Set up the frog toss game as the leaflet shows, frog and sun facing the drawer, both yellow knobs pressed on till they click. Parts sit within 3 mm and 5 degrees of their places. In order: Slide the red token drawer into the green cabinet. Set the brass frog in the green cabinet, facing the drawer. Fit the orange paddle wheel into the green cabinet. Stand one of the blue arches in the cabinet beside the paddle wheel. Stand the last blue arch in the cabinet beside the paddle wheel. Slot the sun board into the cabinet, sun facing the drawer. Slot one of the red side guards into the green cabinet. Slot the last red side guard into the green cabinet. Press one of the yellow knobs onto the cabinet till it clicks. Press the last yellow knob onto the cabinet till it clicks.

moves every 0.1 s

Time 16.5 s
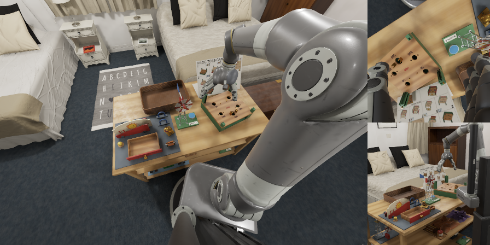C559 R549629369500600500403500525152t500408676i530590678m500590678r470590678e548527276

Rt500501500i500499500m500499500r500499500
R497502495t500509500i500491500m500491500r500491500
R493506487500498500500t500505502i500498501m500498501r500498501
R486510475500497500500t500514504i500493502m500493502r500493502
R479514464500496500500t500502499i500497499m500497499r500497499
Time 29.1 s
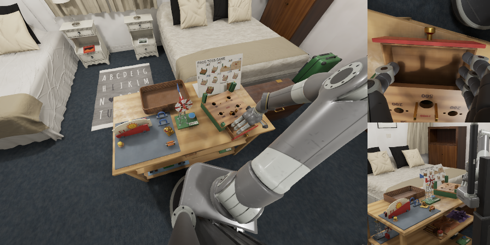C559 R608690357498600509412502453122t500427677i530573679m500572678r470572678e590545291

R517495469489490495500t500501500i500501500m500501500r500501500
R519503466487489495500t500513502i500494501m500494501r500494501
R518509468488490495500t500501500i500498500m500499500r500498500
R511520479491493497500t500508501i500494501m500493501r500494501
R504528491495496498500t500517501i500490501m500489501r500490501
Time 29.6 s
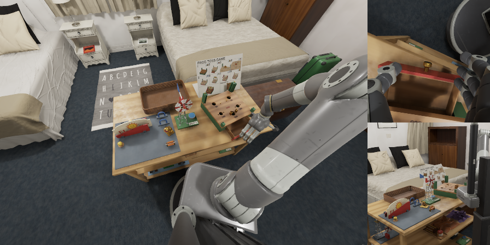C559 R617693341505599490422498438113t500432677i530569679m500568679r470568679e589546293

R501526500498499499500t500502500i500499500m500498500r500498500
R497516507501500500500t500492499i500503499m500505499r500504499
R492506514504500501500t500487498
R488500521505500502500t500490498m500505499
R488497523505500503500t500494498r500503499
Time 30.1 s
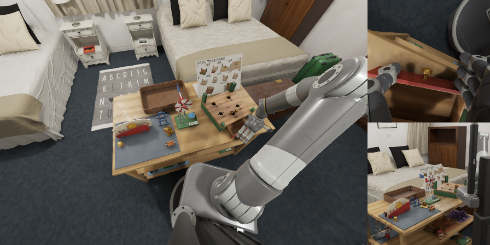C559 R614701346505600492422499437116t500430676i530569678m500569678r470569678e591551298

R488497524505500503500t500496499
R488498524504500502500t500496499
R488498523504500502500
R490499519t500498500
R493499514r500499500
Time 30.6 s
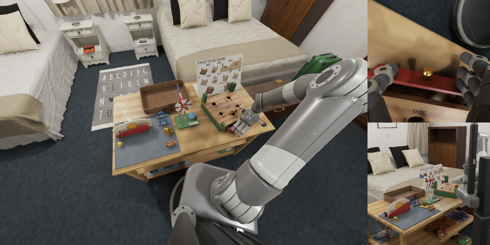C559 R608699358501600499422500437120t500426675i530569678m500570678r470571678e592553300

R494499512t500500501
R495499510t500501501
R497500505501500500500t500502500r500499501
Rt500502500
hold
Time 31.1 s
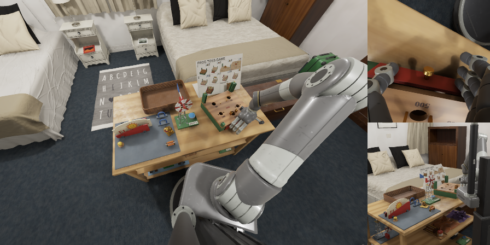C559 R606699362501600500422501438119t500427676i530569678m500570678r470570678e591553301

hold
R501491498t500501500
R502482495t500505500i500496500m500495500r500497500
R501469495t500512500i500489500m500488500r500489500
R497460496500501500500i500488500m500488500
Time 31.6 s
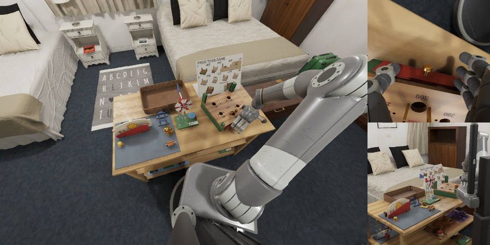C559 R606691361501600501422501437110t500432676i530565678m500565678r470566678e589549296

R484454493500505500500t500509500i500488500m500488500r500489500
R472454488500509500500t500506500i500488500m500488500r500489500
R462458485501513500500t500505500i500488500m500488500r500489500
R455464482501515500500t500506500i500488500m500488500r500489500
R452470480501516501500t500508500i500488500m500488500r500488500
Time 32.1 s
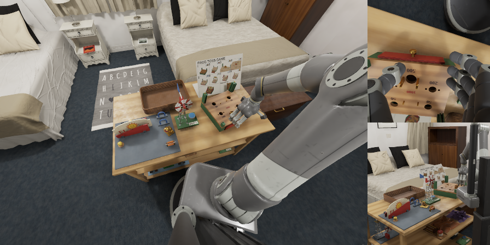C559 R590668354502600503412503453082t500442676i530547678m500547678r470549678e571533281

R449473479501517501500t500509500i500490500m500490500r500488500
R448476479501518501500t500511500i500495500m500495500r500495500
R447478480501518501500t500512500i500497500m500496500r500494500
R446479482500519501500t500512500i500498500m500498500
R445478485501519501500t500510499i500493499m500493499r500492499
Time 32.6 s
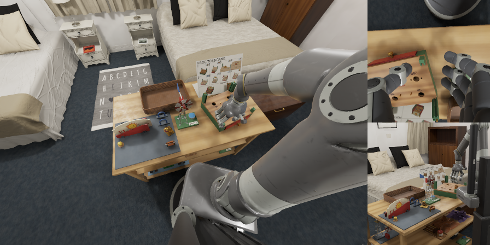C559 R561654344503600505401503486058t500456676i530538678m500537678r470538679e550524263

R444478488501519501500t500502500i500499500m500499500r500499500
R443478491501519501500t500505499i500497499m500498500r500497499
R443478495501518502500t500501500i500502500m500503500r500502500
R444478499502518502500i500502500m500502500
R443478502502519502500
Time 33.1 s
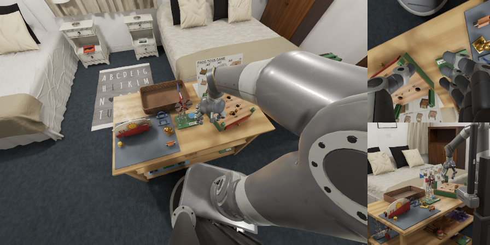C559 R530642339504600508403502522051t500461675i530535678m500536678r470535678e538523249

R443477506502519502500
R443478509501518502500
R444479511502518502500
R445480513502518502500
R444482514502518502500
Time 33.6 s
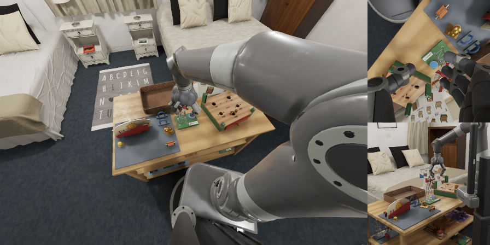C559 R499630344505599510417499555052t500461675i530536678m500536678r470536678e540523258

R443488515502518502500
R444496515503518502500
R453508512503516502500
R465521508502512502500
R480536505502506502500
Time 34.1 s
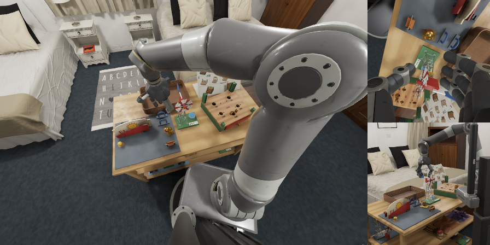C559 R472631351507599512437495578052t500461675i530536678m500536678r470536678e539530283

R492549503501502501500
R499557501
R501560500
R502561500501500501500
R503560499e492519530
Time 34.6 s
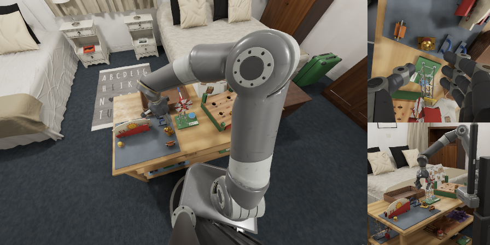C559 R469661352507599512439494579052t500461675i530536678m500536678r470536678e534538299

R503556499
R503549500
R502536499
R502523499
R502511500
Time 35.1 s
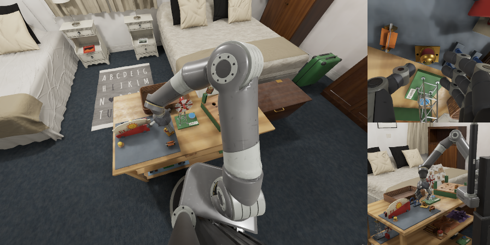C559 R470685352506599513439494579052t500461675i530536678m500536678r470536678e529548311

hold
hold
hold
hold
R501506500
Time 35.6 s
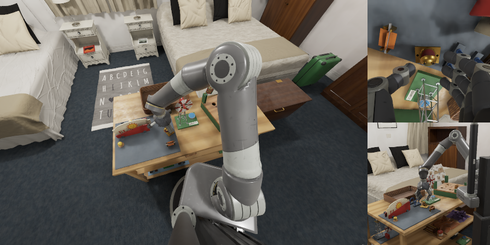C559 R470686352506599513439493579052t500461675i530536678m500536678r470536678e528548311

R501514499
R501519499499500501500
R500520500
R501517500500500500500
R500513499
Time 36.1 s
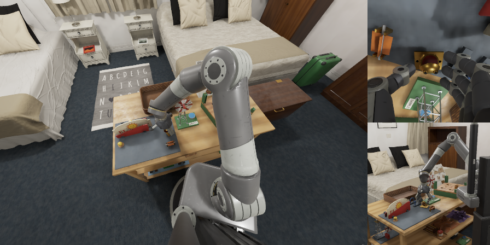C559 R470695352506599512439494579052t500461675i530536678m500536678r470536678e526553316

R500507499
hold
hold
Rt500504500i500496500m500496500r500496500
Rt500511500i500488500m500489500r500488500
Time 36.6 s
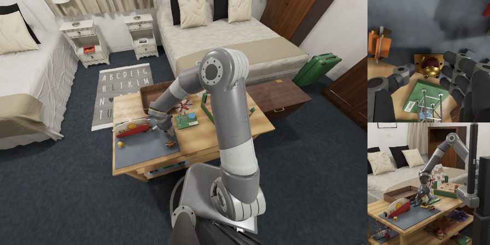C559 R470697352506599512439494579049t500463675i530535678m500535678r470535678e525554316

Rt500511500m500489500
Rt500511500i500488500m500493500r500488500
Rt500506500i500495500m500503500r500495500
Rt500499500i500495500r500495500
Rt500503499i500500499m500496499r500499499
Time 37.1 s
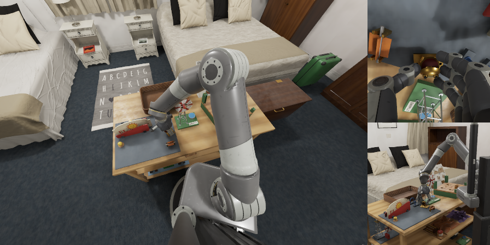C559 R470697352506599512439494579037t500472676i530522678m500532678r470522678e525554316

Rt500509497i500497499m500491499r500497499
Rt500516495i500494498m500487498r500494498
Rt500517494i500493498m500488497r500493498
Rm500487496
Rt500515495i500494498m500485496r500496499
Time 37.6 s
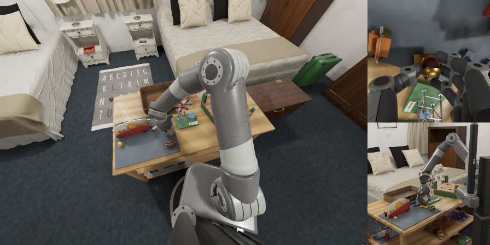C559 R470697352505599512439493579031t500476675i530519677m500530679r470515676e525554316

Rt500510497i500497499m500487497r500501500
Rt500509497
hold
R501498500
R504492498500498500500
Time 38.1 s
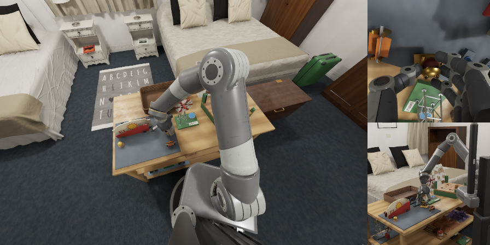C559 R471697352505599512439494579032t500475675i530519677m500530679r470516676e525553316

R510485495500496500500
R524484489499492500500
R537486483499487500500t500511496i500496499m500486496r500499500
R546490479499483500500t500513496i500495499m500485496r500498500e535479480
R550492478498482500500t500515495i500494499m500484496r500497500
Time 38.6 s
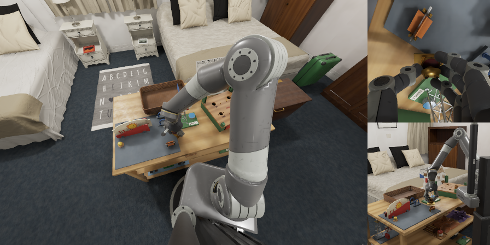C559 R488690343502599512422494563031t500476675i530519677m500530679r470515676e538544308

R554491485498482500500
R555489494499482500500r500498499e530482473
R551487503499484500500i500494498m500483495e520484472
R547486510499486499500e515487475
R545485516499487499500e516491480
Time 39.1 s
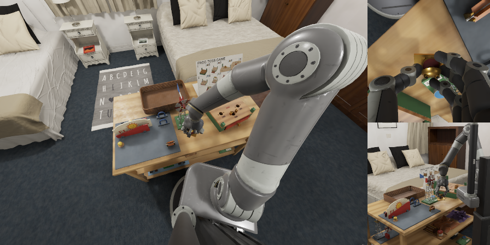C559 R517684343499599510407495536031t500476675i530519677m500531679r470512675e553534293

R543484519500488500500e522496484
R543483523500489500500e527499488
R543482527500489500500
R543481530500488500500
R544481532500487500500
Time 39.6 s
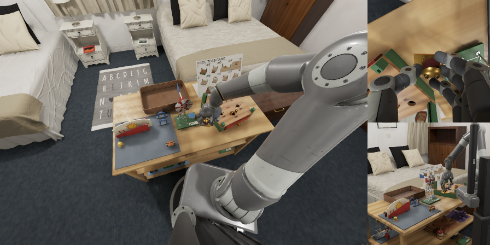C559 R540674357495599509401494514031t500476675i530519677m500531679r470512675e568534287

R543482534500487500500
R541484535501487500500
R539485538501487500500
R538485540501486500500
R536487542501485500500
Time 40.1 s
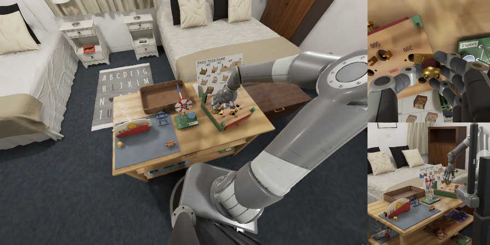C559 R563666378492599508401493488031t500476675i530519677m500531679r470512675e583542290

R534489544501485500500
R531492546502485500500
R530496548502484500500
R528504545502485500500
R524515538502488500500
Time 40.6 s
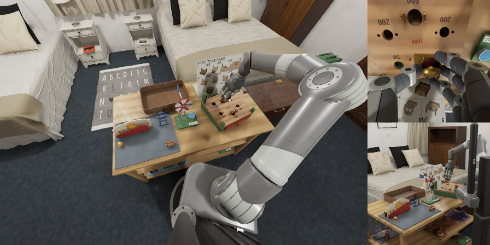C559 R579665403489599507409492460031t500476675i530518677m500531679r470512675e593558305

R516520527502491500500
R508521514
R502516504501499499500
Rm500482494
R500500500
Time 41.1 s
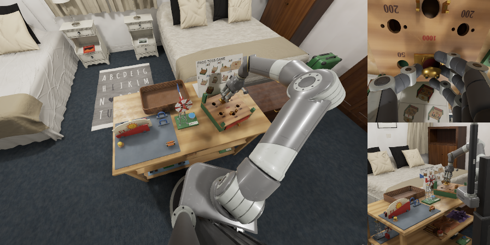C559 R583674408489599507411493455031t500476675i530518677m500531679r470512675e596568312

R500498500501500500500
hold
R500500500
R500505500499500500500
R501508500
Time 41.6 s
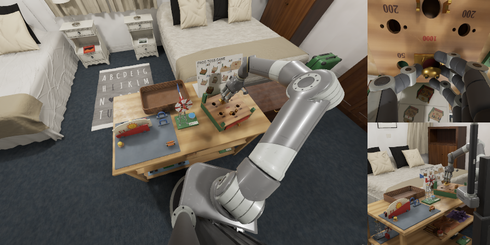C559 R583675409489599506411493455031t500476675i530518677m500530679r470512675e596569313

R501509500
R500508499
R500509499
R500509500
hold
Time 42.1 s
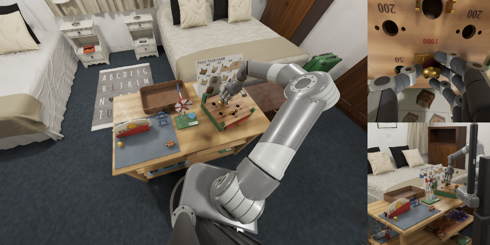C559 R583680408489599506411492455031t500476675i530518677m500530679r470512675e596571314

hold
R500498500
hold
R500500500t500507498i500497499m500490497
Rt500501500i500499500m500499500
Rt500499500i500501500m500501500r500501500
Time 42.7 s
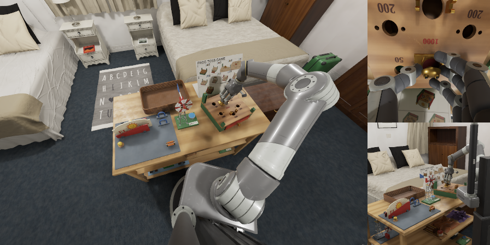C559 R583680409489599506411493455032t500475675i530518677m500531679r470512675e596572314

Rt500498500i500503500m500502500r500503500
Rt500497500i500504500m500503500r500505501
Rt500493499i500511500m500506499r500512501
Rt500488500i500515501m500510499r500518502
Rt500490500i500512501m500506499r500516502
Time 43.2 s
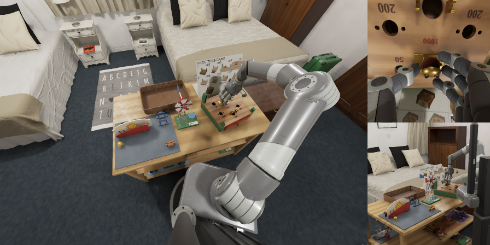C559 R583680409489599506411493455046t500469675i530528677m500538679r470523676e596571314

Rm500500499r500511502
Rm500495500r500506501
R500495500
R500486500e502497496
R498479498t500492500i500509500m500506500r500509500e500492494
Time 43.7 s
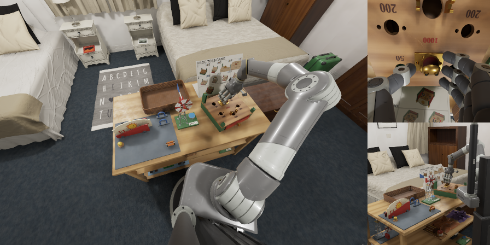C559 R583677409489599506411493455051t500462675i530535678m500536678r470535678e597571313

R495478493t500484500i500517500m500516500r500517500
R488481485499501500500t500481500i500519500m500519500r500520500
R479489472498502500500r500514500
R471497461498502499500
R465503455499503499500t500496500
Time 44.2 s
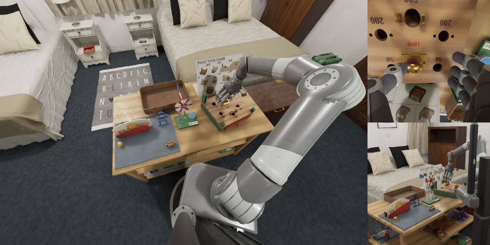C559 R574670397490599505410493457087t500444676i530554678m500555678r470554678e594559305

R462506453498503499500
R462508453498503499500i500501500
R461508455498503499500
R459508455497503498500
R456508458498503499500e479484492
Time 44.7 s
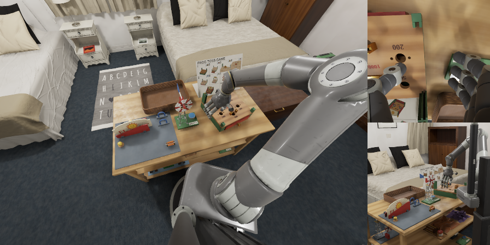C559 R552674371493600503407495463090t500443676i530555678m500555678r470555678e583545296

R454508462498503499500e479487496
R452508464498503499500e476490500
R449509468498502499500
R448509469499502500500
R448508471499502500500
